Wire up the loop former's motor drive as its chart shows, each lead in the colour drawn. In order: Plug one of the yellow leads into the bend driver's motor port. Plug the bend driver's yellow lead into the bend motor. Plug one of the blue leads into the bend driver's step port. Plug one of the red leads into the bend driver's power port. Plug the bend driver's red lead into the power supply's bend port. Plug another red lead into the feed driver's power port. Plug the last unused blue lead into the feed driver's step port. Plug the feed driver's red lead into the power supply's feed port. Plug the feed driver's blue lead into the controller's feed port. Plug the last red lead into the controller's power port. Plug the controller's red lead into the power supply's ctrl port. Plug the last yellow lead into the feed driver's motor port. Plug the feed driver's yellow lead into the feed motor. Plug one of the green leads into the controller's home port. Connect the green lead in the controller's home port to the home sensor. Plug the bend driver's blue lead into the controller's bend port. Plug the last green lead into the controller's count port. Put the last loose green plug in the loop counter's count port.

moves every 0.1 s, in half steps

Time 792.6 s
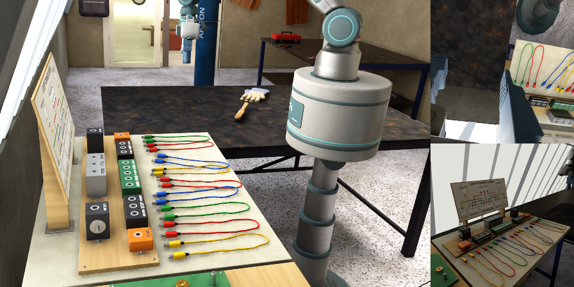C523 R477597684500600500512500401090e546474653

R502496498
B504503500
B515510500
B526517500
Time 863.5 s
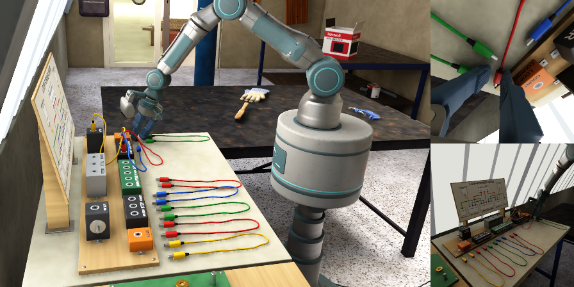C523 R431664637464593500425472440024e516532627

hold
hold
R500504497498502499494
R496508495
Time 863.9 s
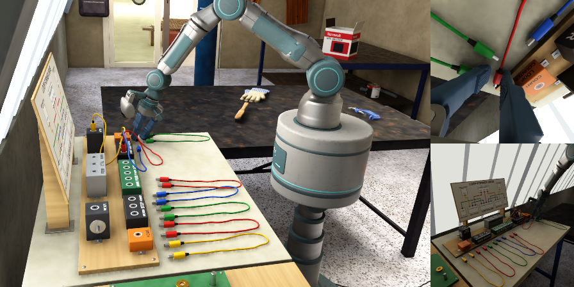C523 R431665638464593500425472440024e516532627

R496510495
R499510497
R499510497
R499510497499500502481
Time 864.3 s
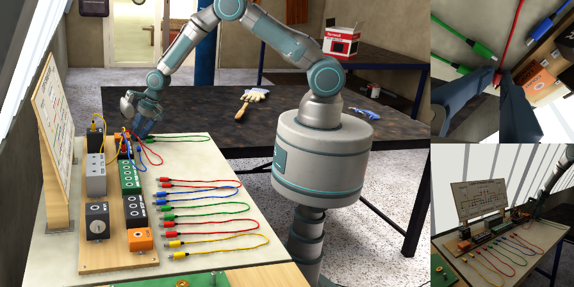C523 R431665637464593500425471441017e516533627

hold
hold
hold
hold
R499504497499500497520
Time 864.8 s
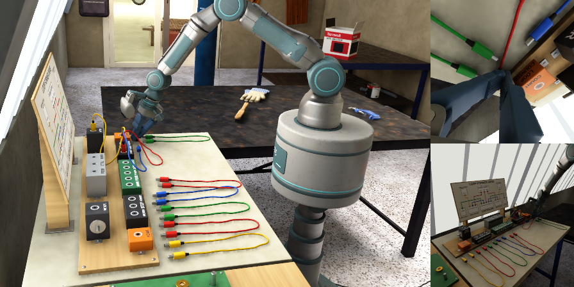C523 R431665637464593500425471441000e516533627

R499498497
R501496498
R503496499
R506498502
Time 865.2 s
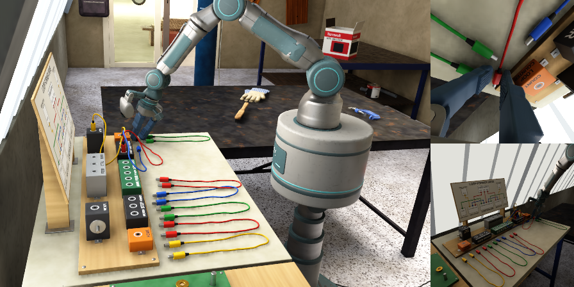C523 R431665637465594500425472441020e516533627

R509498504
R509498504
R508498503
R506502502
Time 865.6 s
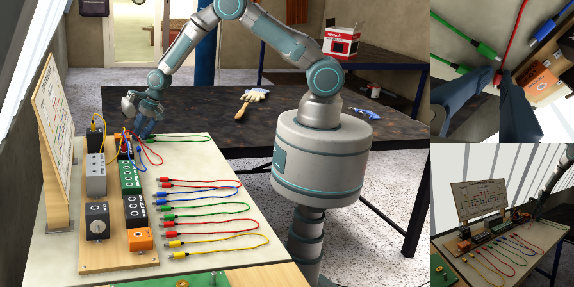C523 R432665638465594500425472441020e516532628

R504502501
hold
hold
R499500497502506501497
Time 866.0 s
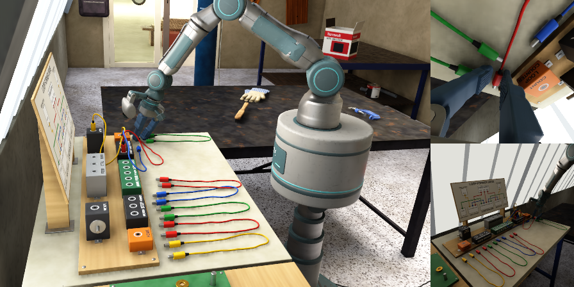C523 R432665639465594500424472441020e516532628

R498500496502512501500
R501502496502510501500
hold
R503500499
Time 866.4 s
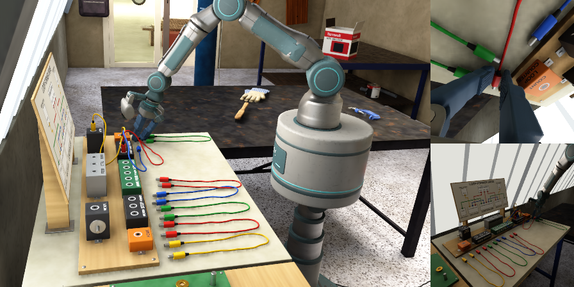C523 R432666638464593503421472445017e516533627

hold
R503500499500500500483
hold
hold
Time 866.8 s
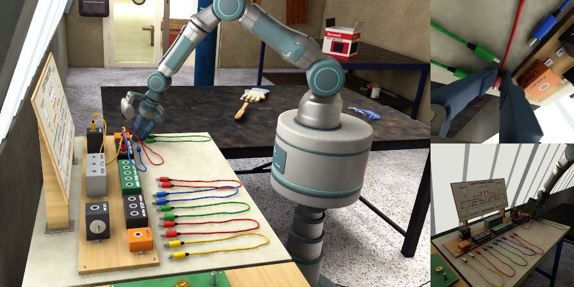C523 R432666638464593503421471446011e516533627

hold
hold
hold
R504494500
R507486500
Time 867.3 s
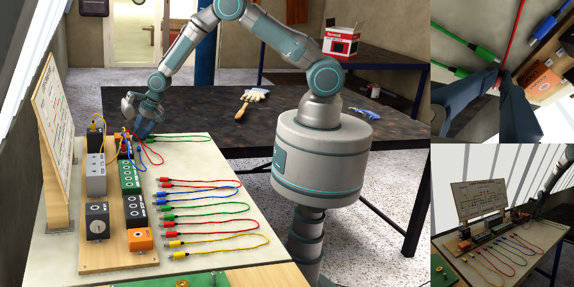C523 R432666638464593503421472445011e516533627

R513468501499504502500
R521450501498510503500
R525432496493520508500
R531420490490530515500
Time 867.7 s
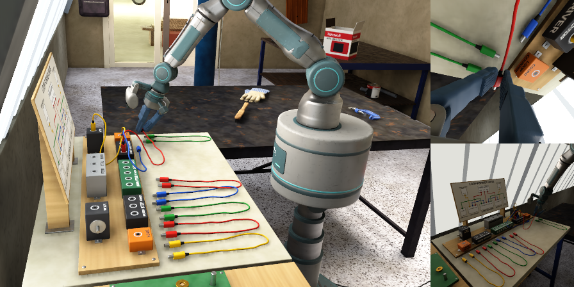C523 R436654638460592504417466456011e522524626

R533412474485540522500
R530410456483542528500
R523412436479540529500
R513416421475536532500
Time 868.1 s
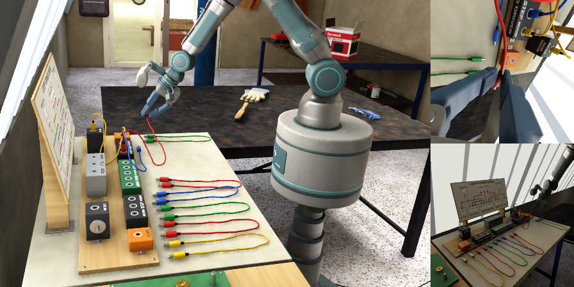C523 R442635627443582506418444489011e536509620

R504424410471532531500
R495430400467530531500
R487438394463528531500
R482446391461528530500
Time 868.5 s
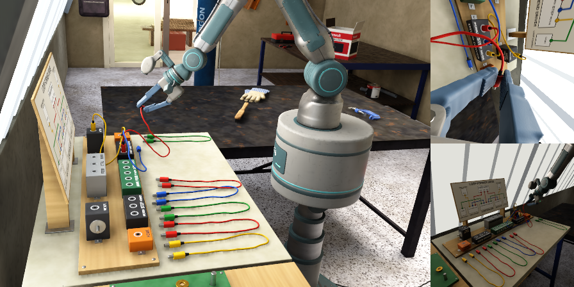C523 R440621605426567502435428523011e545502610

R476452390456530529500
R472458389452532528500
R467468393449532525500
R464478398447530525500
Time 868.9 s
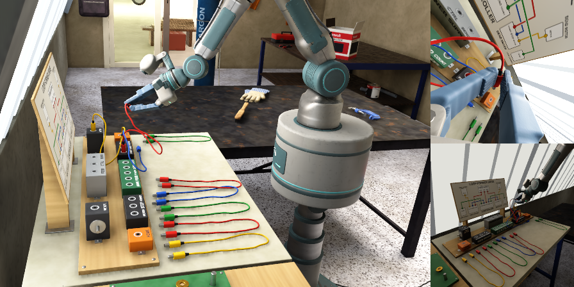C523 R433613582415552499459434563010e544503599

R461488403448530526500
R460496410448532525500
R460506422448532525500
R459516434449532524500
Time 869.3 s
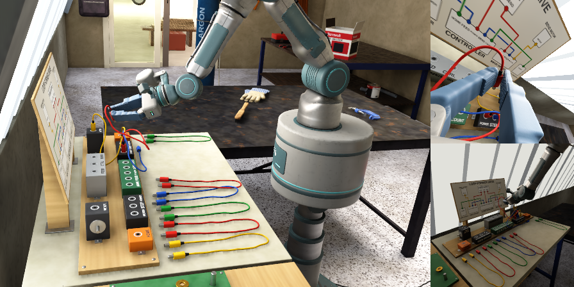C523 R424614563407536504489460591010e537513585

R459528448451530524500
R461538460455530522500
R469548474463524519500
R478554485473518514500
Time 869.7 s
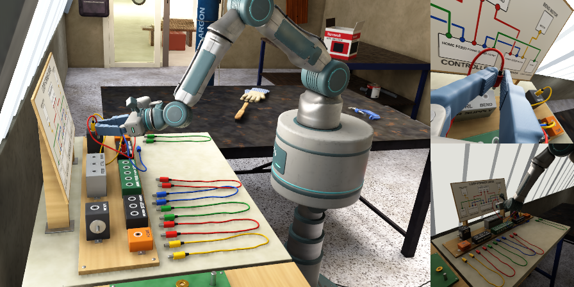C523 R416624554404524514512490599010e528529573

R489554496483512511500
R496548501493506507500
R500532502
R502518502498500500500
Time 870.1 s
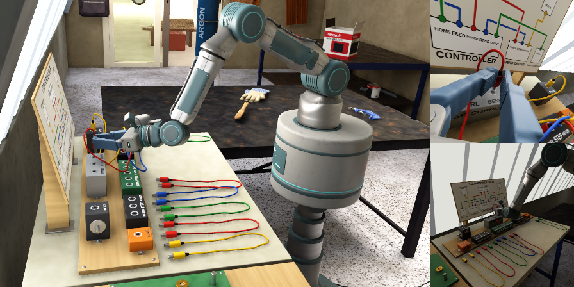C523 R414633554404521517517496598010e523540569

hold
R502500502
hold
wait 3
R500496506
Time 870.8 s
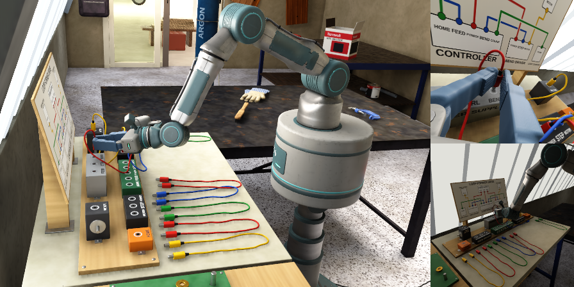C523 R414634554404521517517497599010e523541568

hold
hold
hold
R500506504502500500500
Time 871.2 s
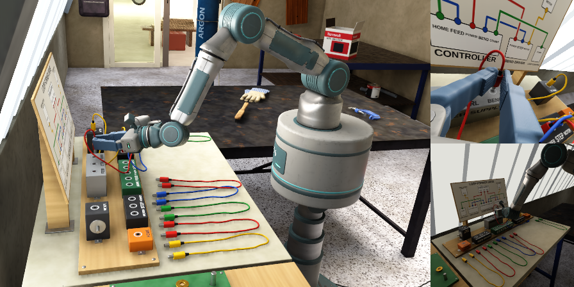C523 R414634554404521517517497599010e522541569

R496516506
R494516506
R496508504
R498502504
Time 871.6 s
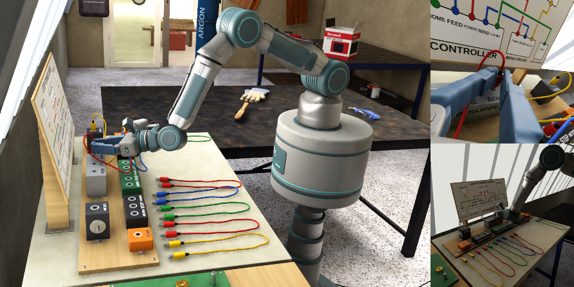C523 R413637555404521517517496598010e521544568

R498502504
R500506504
R502508502
hold
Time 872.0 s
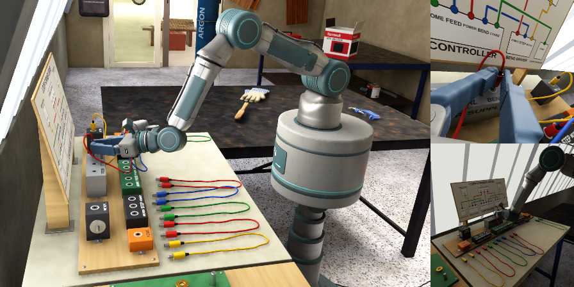C523 R412638555404520517517496598010e520545568

hold
R502500502
R504492502
R504484502
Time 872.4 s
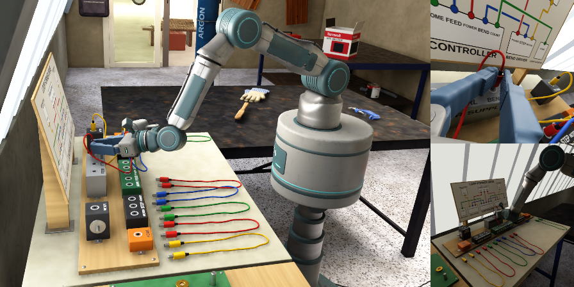C523 R412637555404521517517496598010e521544569

R506478502
R506484502
hold
R502496502
hold
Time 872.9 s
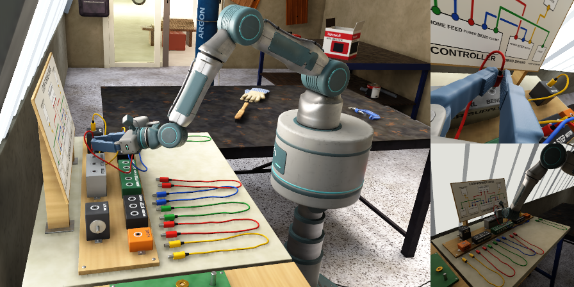C523 R413635555404521517517496598010e522542569

hold
R506502500502500498500
R508506500504500496500
R504508500
R498506502
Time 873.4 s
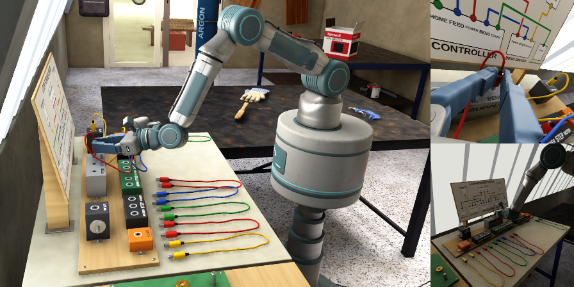C523 R414637555404523518517494598010e522543568

R496504503
R498504504
R500506504
R502506502
